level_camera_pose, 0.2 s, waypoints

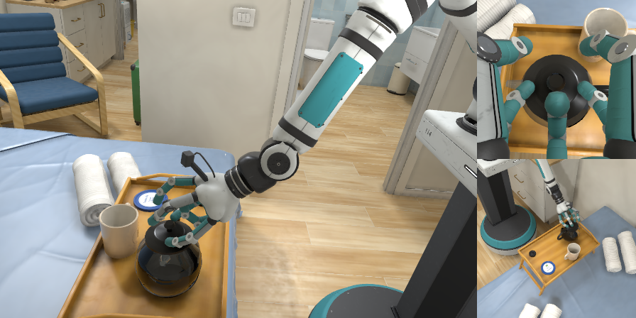R -84 469 541, -76 65 -4, 50 61 61, 58, tips 0 -53 147, 50 -16 147, 21 29 150, 13 -17 93, -36 -12 152. Camera 835, 5 50 87, 99 -10 0
R479617385424565496550561561058t500500500i500500500m500500500r500500500l500500500

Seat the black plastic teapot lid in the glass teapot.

R482613385424565496550561561062m504506501l494500500
